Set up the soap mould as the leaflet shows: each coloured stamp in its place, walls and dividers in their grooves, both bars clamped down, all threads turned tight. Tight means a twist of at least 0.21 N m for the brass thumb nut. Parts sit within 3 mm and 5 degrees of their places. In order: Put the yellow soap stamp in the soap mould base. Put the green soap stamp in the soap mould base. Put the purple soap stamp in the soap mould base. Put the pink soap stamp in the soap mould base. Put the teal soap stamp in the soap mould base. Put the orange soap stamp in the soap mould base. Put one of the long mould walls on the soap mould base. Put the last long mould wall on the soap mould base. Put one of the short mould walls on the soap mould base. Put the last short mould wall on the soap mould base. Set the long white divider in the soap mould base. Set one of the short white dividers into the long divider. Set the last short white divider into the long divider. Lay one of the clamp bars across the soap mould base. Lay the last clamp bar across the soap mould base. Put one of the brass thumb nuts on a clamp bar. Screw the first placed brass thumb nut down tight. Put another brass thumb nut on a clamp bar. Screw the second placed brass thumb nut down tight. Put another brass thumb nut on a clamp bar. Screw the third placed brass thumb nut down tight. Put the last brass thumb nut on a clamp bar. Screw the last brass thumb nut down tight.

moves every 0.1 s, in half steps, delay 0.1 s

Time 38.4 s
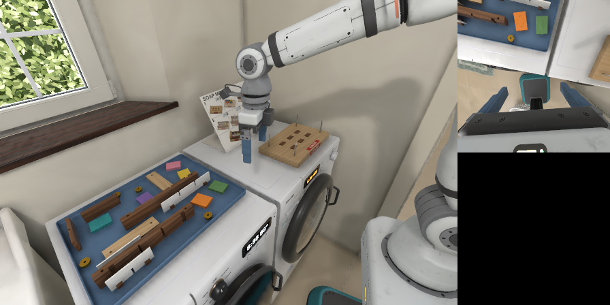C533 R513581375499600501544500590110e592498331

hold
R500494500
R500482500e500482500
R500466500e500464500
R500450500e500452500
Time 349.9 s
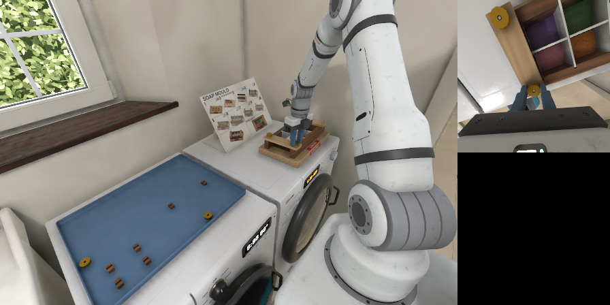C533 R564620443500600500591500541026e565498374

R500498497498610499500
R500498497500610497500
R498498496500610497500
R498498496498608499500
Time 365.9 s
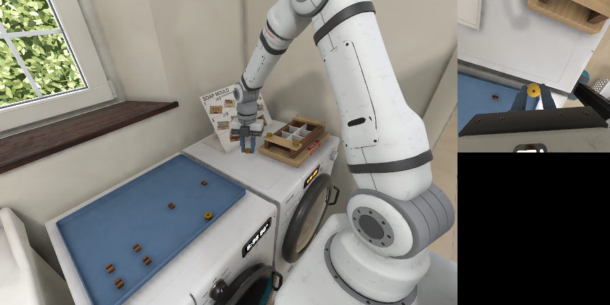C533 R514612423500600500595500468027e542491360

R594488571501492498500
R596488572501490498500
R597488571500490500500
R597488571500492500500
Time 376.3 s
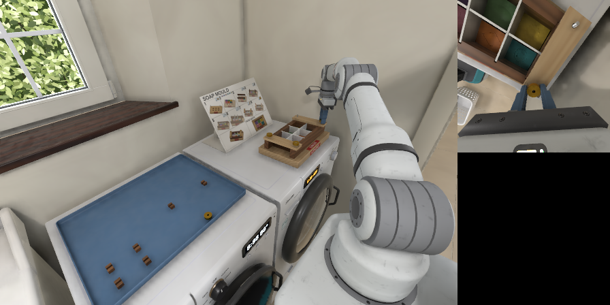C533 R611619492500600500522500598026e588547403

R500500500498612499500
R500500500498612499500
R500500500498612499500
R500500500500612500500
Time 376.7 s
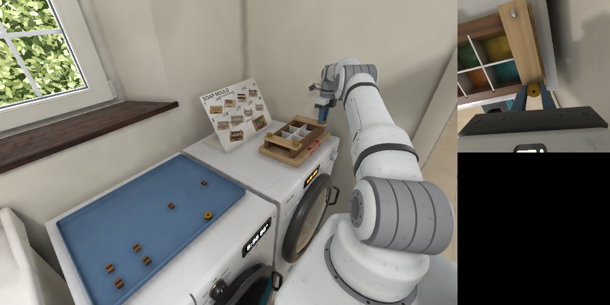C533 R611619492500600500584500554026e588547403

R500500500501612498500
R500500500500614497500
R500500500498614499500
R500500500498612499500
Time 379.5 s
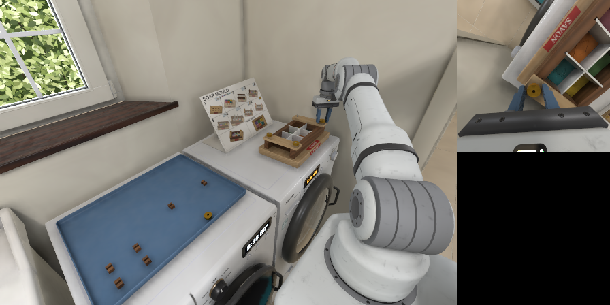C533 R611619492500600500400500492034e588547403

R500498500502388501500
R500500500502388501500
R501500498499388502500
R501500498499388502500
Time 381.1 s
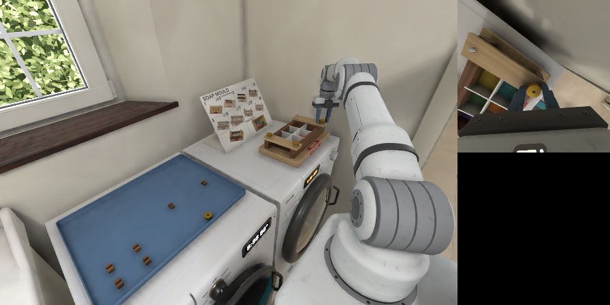C533 R611620492500600500600500506034e588547403

R500498500499388502500
R500500500502388501500
R500500500502388501500
R500498500502388501500
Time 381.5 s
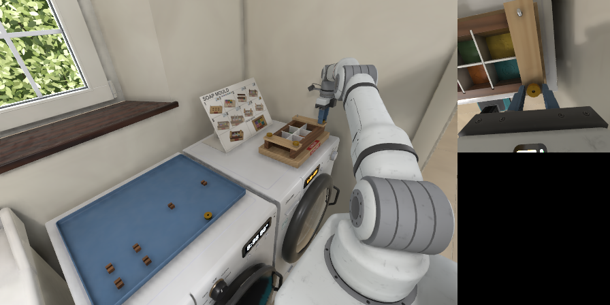C533 R611619492500600500566500575034e588547403

R500500500500394500500
R500500500500432500500
R500500500500472500500
R500500500
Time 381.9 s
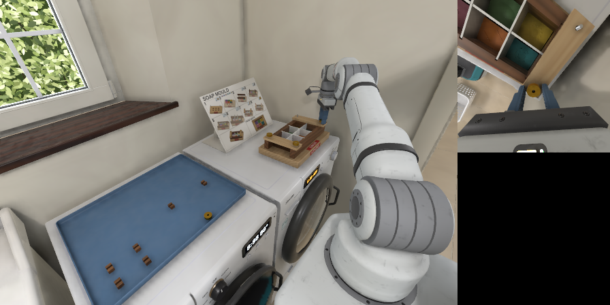C533 R611619492500600500505500600034e588547403

R500500500500500500466
hold
hold
hold
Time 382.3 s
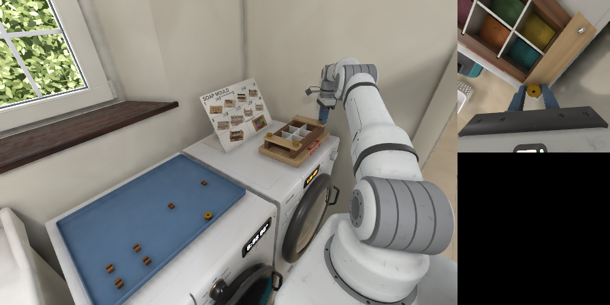C533 R611619492500600500503500600032e588547403

hold
hold
R500500500500508500500
R500500500500544500500
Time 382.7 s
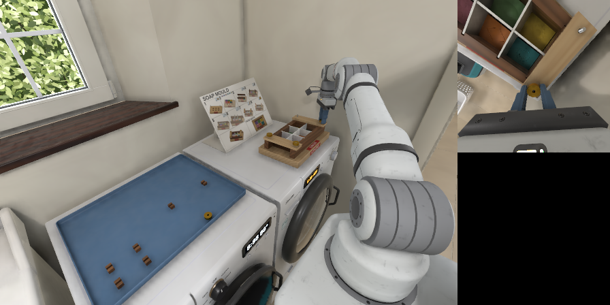C533 R611619492500600500503500600026e588547403

R500500500500584500500
R500500500500606500500
R500500500498612499500
R500500500498612499500
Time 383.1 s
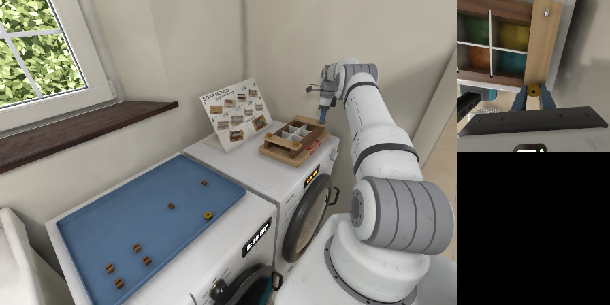C533 R611619492500600500557500582026e588547403

R500500500498612499500
R500500500500612500500
R500500500498612499500
R500500500498612499500
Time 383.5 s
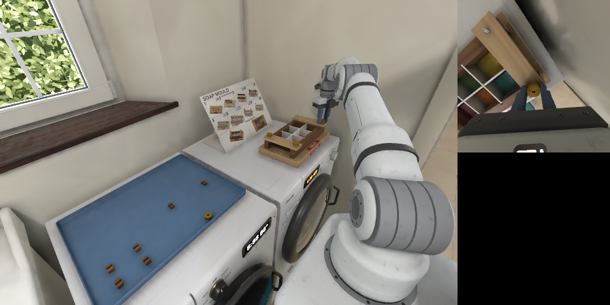C533 R611619492500600500598500518026e588547403

R500500500500612497500
R500500500501614498500
R500500500500614497500
R500500500498612499500
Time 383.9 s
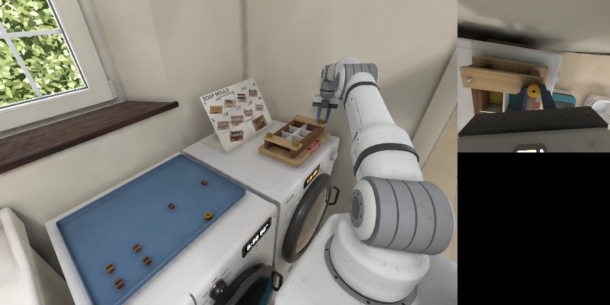C533 R611619492500600500582500443026e588547403

R500500500498612499500
R500500500500612500500
R500500500498612499500
R500500500498612499500
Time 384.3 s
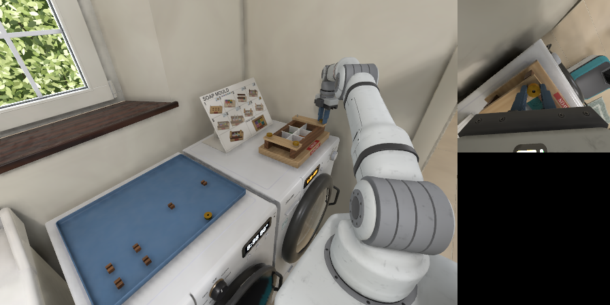C533 R611619492500600500518500402026e588547403

R500498500500612497500
R500498500500614497500
R500498500498614499500
R500498500500612500500
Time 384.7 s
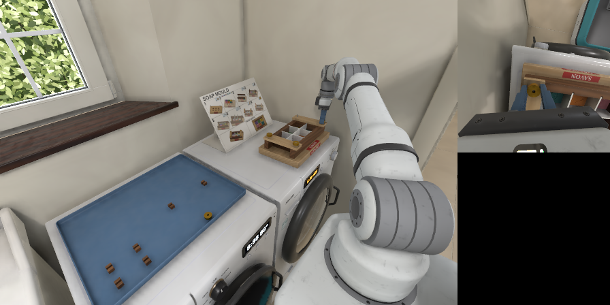C533 R611619492500600500443500418026e588547403

R500498500500612500500
R500498500498612499500
R500498500500606497500
R500498500500568497500
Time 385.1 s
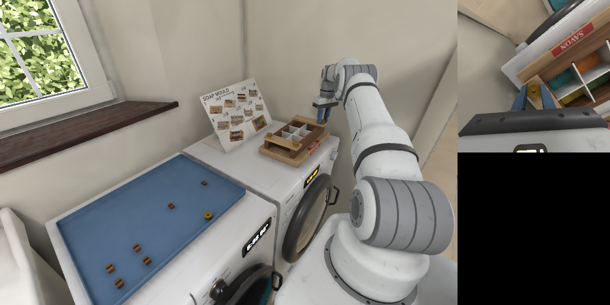C533 R611620492500600499402500482026e588547403

R500498500501528498500
hold
hold
R500498500500500500510
R500498500500500500508
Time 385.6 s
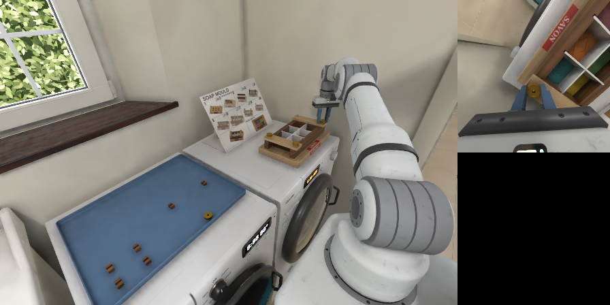C533 R611620492500600500400500503026e588547403

hold
hold
R500500500500492500500
R500500500500456500500
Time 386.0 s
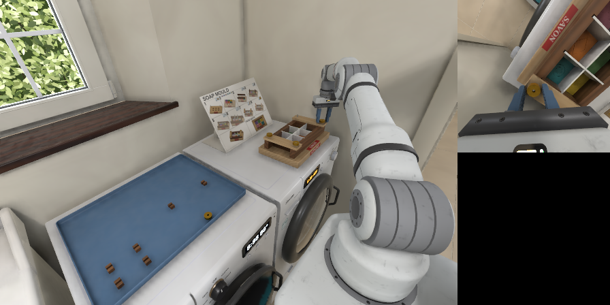C533 R611619492500600500400500503034e588547403

R500500500500416500500
R500500500500394500500
R500500500500388503500
R500500500500388503500
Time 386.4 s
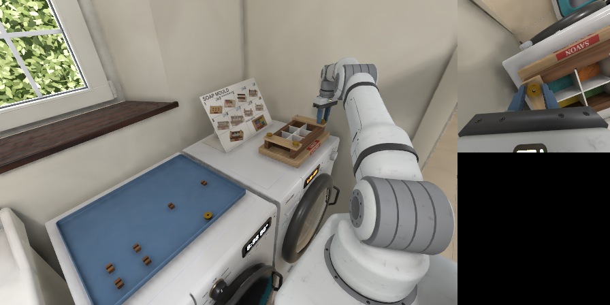C533 R611619492501600500415501448034e588547403

R501500498502388501500
R500500500500388500500
R500500500500388500500
R500500500499388502500
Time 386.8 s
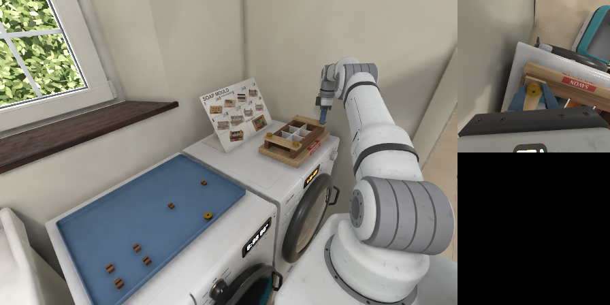C533 R611619492500600500476500403034e588547403

R501500498500388503500
R501498498502388501500
R500500500502388501500
R498500499500388500500
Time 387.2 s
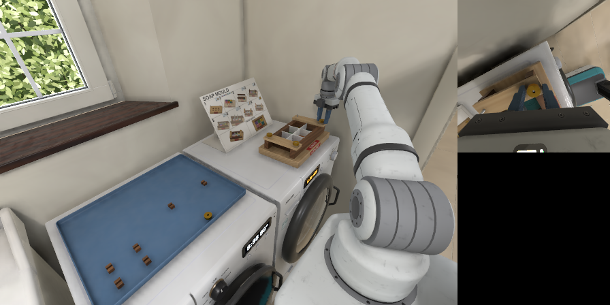C533 R611619492500600501552501414034e588547403

R498500499500388500500
R500498500500386500500
R500498500500386500500
R500500500500388500500
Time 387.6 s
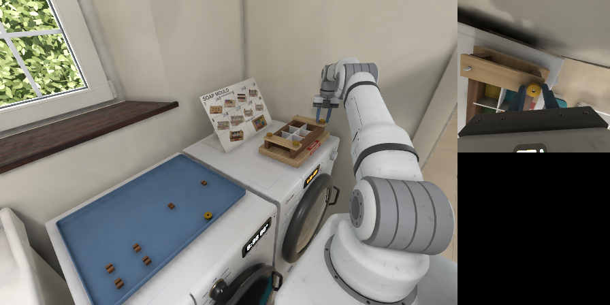C533 R611619492500600500597500477034e588547403

R500500500499388502500
R500498500500388503500
R500500500500388503500
R500500500502388501500
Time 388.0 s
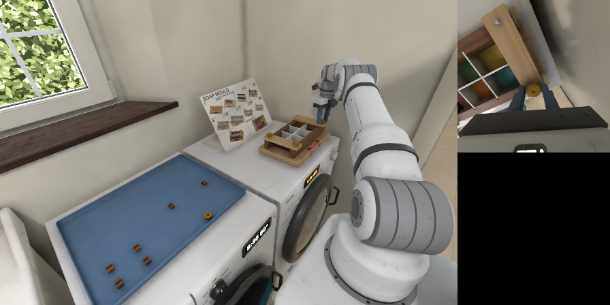C533 R611619492499600500585501552034e588547403

R500500500500388500500
R500500500500388500500
R500500500502394501500
R500500500502430501500
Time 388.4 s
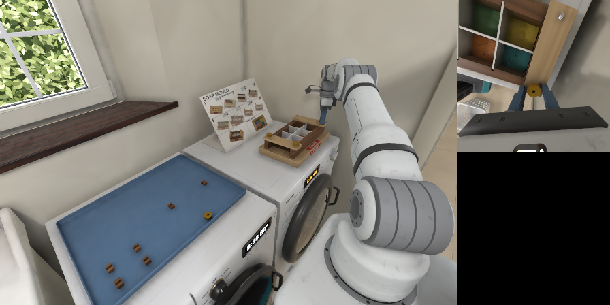C533 R611619492500600499524501597034e588548403

hold
hold
R500500500500500500466
hold
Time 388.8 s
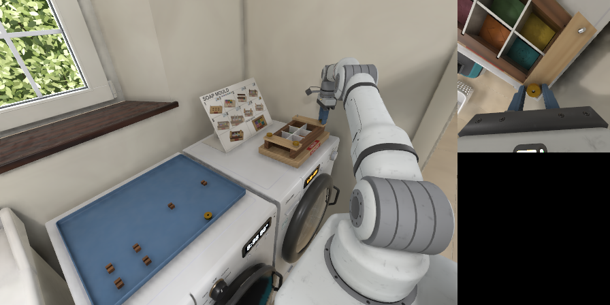C533 R611619492500600500503500600034e588547403

hold
hold
hold
hold
R500500500500508500500
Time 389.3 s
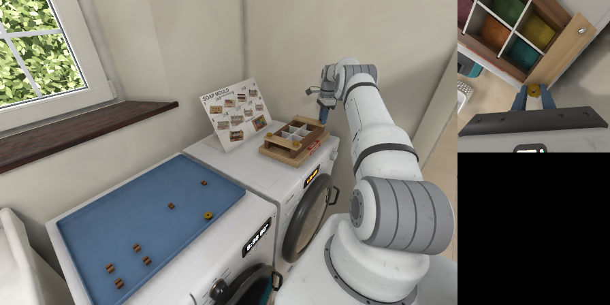C533 R611619492500600500503500600026e588547403

R500500500500544500500
R500500500498584499500
R500500500498608499500
R500500500500612497500
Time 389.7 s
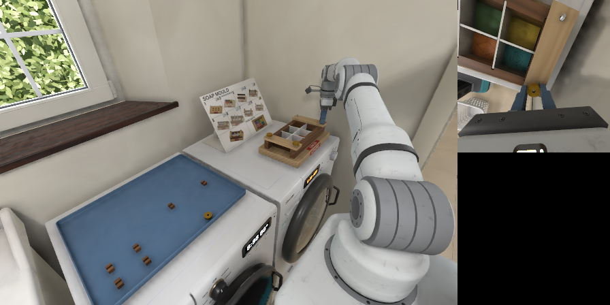C533 R611619492500600500540500592026e588547403

R500500500498612499500
R500500500498612499500
R500498500500612500500
R500498500500612500500
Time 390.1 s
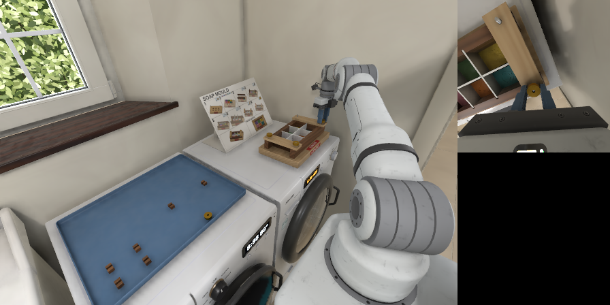C533 R611619492500600500593500537026e588547403

R500498500500612497500
R500498500500614497500
R500498500498614499500
R500498500500612500500
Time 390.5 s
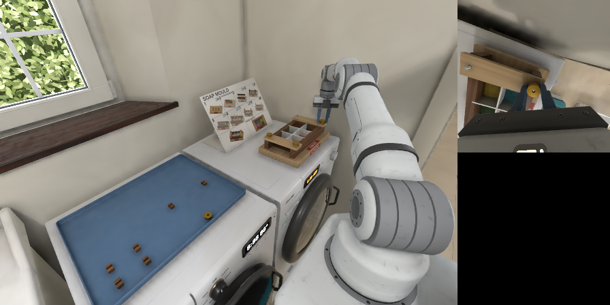C533 R611619492500600500592500460026e588547403

R500498500500612500500
R500498500500612497500
R500498500500612497500
R500498500498612499500
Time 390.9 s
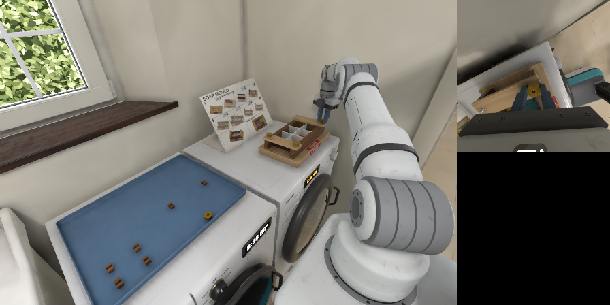C533 R611620492500600500537500407026e588547403

R500498500500612500500
R500498500498612499500
R500498500498614499500
R500498500498614499500
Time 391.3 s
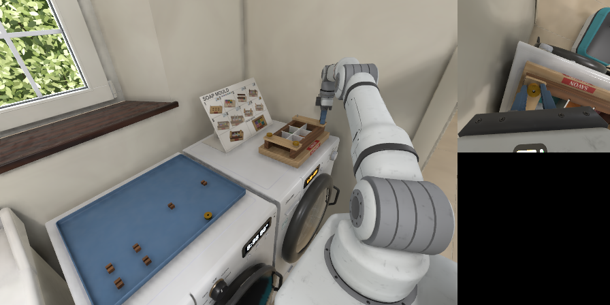C533 R611620492500600500460500408026e588547403

R500498500500612497500
R500498500500612497500
R500498500500612500500
R500498500500606500500
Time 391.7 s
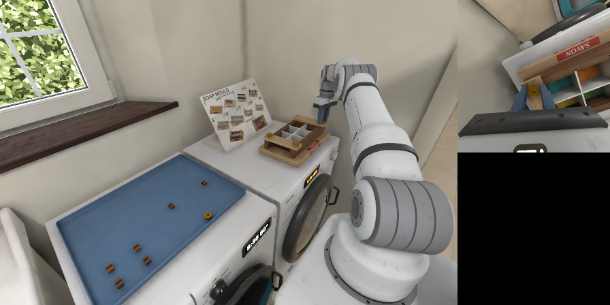C533 R611620492500600500407500463026e588547403

R500498500501568498500
R500498500500528500500
hold
hold
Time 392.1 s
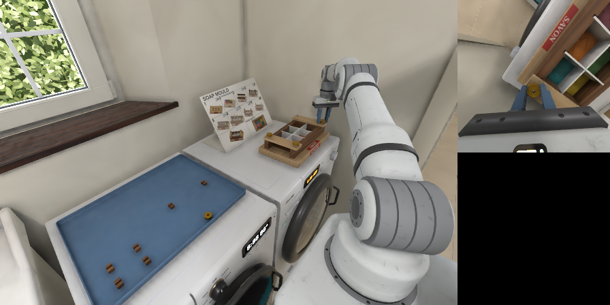C533 R611620492500600500400500503026e588547403

R500498500500500500510
R500498500500500500508
hold
hold
R500500500500492500500
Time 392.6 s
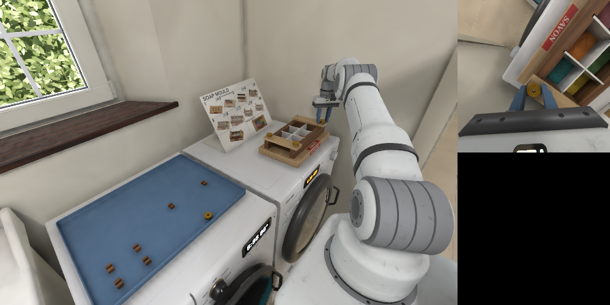C533 R611619492500600500400500503034e588547403

R500500500500456500500
R500500500500416500500
R500500500500394500500
R500500500500390500500
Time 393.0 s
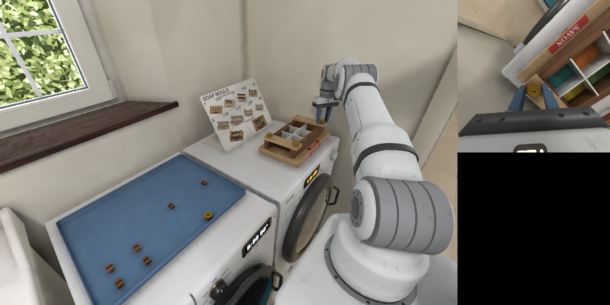C533 R611619492500600500403500474034e588547403

R500500500502388501500
R501500498500386503500
R501500498499388502500
R500500500500388500500
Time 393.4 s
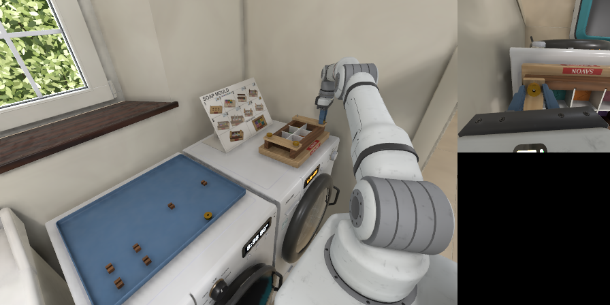C533 R611619492500600500449500414034e588547403

R497500500502388501500
R498498499502388501500
R501498498500388500500
R502500501500388500500
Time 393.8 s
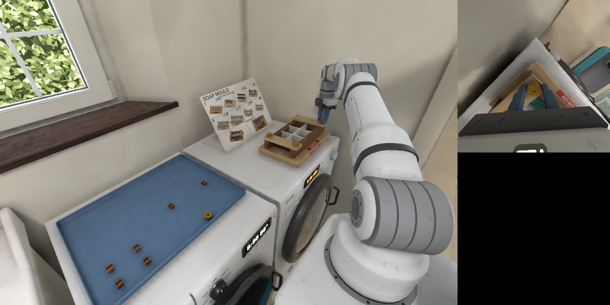C533 R611619492500600500525500403034e588547403

R500500500499388502500
R500500500499388502500
R501498498500388500500
R500500500502386501500
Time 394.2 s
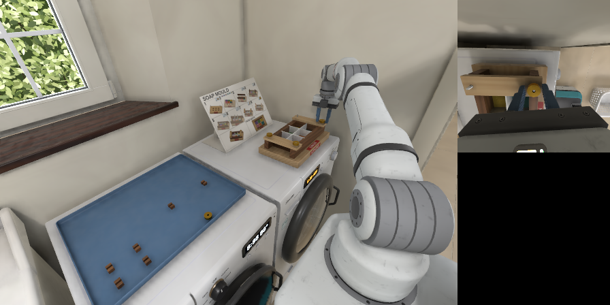C533 R611619492500600500586500449034e588547403

R498500499502386501500
R500500500499388502500
R500498500500388500500
R500500500500388500500
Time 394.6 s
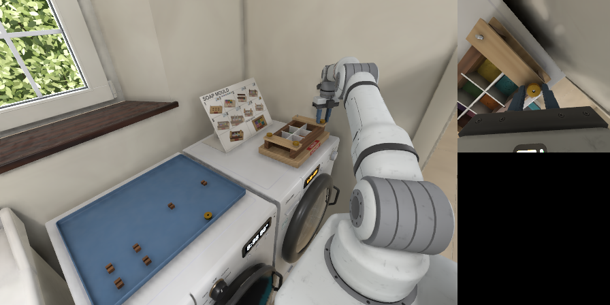C533 R611619492500600500597500525034e588547403

R500500500502388501500
R500500500499388502500
R500500500500388500500
R500500500502394501500
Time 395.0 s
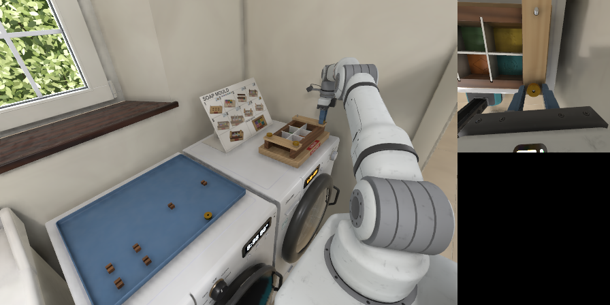C533 R611619492500600500551500586034e588548403

R500498500502432501500
R501500498500472500500
R500500500
R500498500500500500466
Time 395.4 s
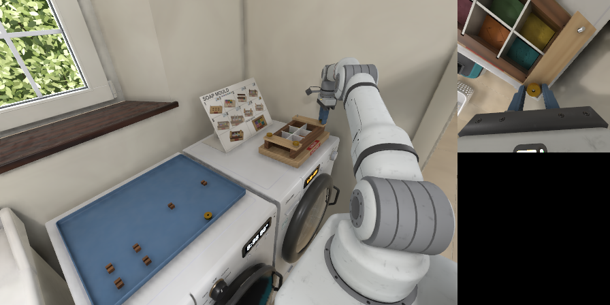C533 R611619492500600500503500600034e588547403

R500498500
hold
hold
R500500500500508500500
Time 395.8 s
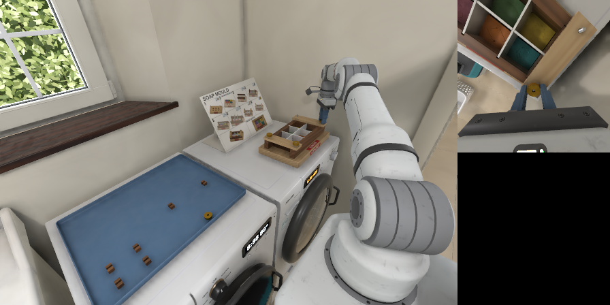C533 R611619492500600500503500600027e588547403

R500500500500544500500
R500500500500584500500
R500500500498606499500
R500500500498612499500
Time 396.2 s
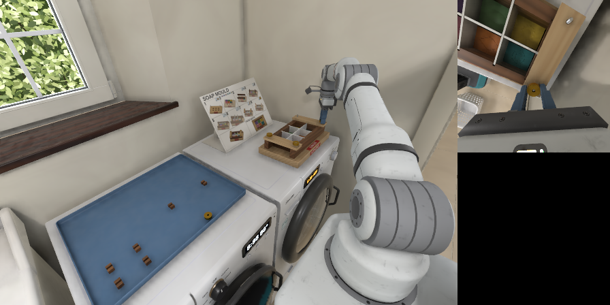C533 R611619492500600500531500595026e588547403

R500500500498612499500
R500500500500612500500
R500500500500612497500
R500500500498612499500
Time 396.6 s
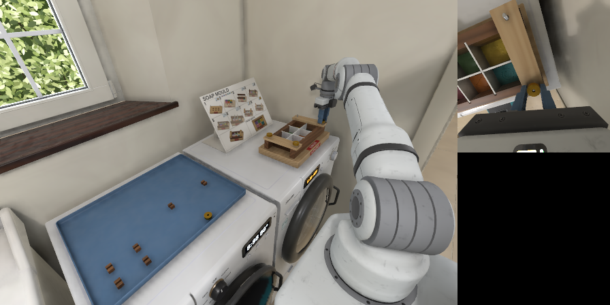C533 R611619492499600500589500546026e588547403

R500500500498612499500
R500500500501614498500
R500500500500614497500
R500500500498612499500
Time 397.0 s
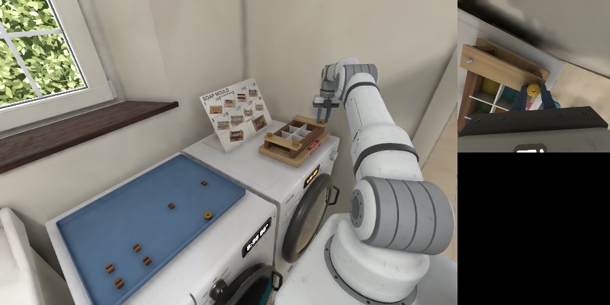C533 R611619492500600500595500469026e588547403

R500500500498612499500
R500500500498612499500
R500500500500612497500
R500500500500612497500
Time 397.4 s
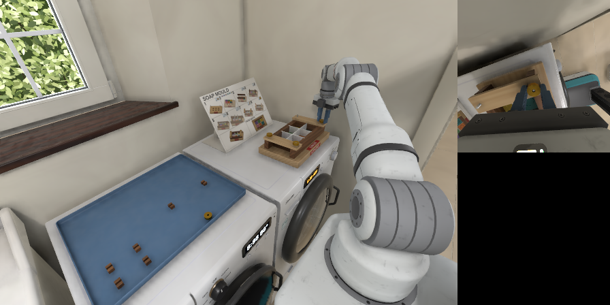C533 R611619492500600500546500411026e588547403

R500500500498612499500
R500500500500612500500
R500500500500614500500
R500500500498614499500
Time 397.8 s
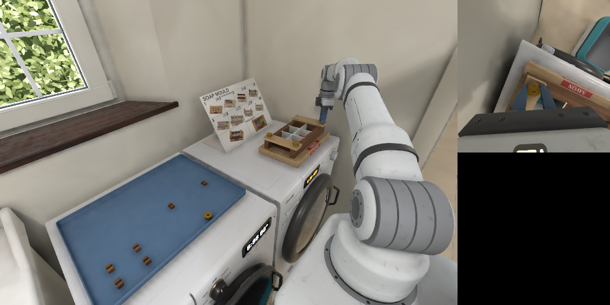C533 R611619492500600500470500405026e588547403

R500500500498612499500
R500500500498612499500
R500498500500612497500
R500498500500606497500
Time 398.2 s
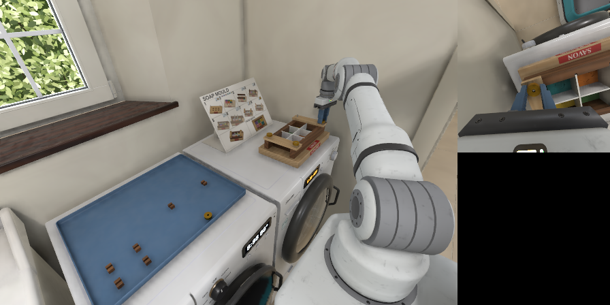C533 R611619492500600500411500454026e588547403

R500498500500568500500
R500498500500528500500
hold
hold
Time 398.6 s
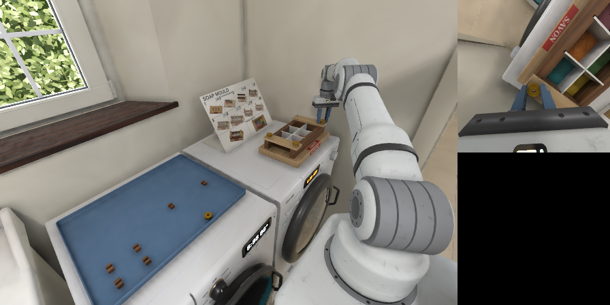C533 R611619492500600500400500503026e588548403

R500498500500500500510
R500498500500500500508
hold
hold
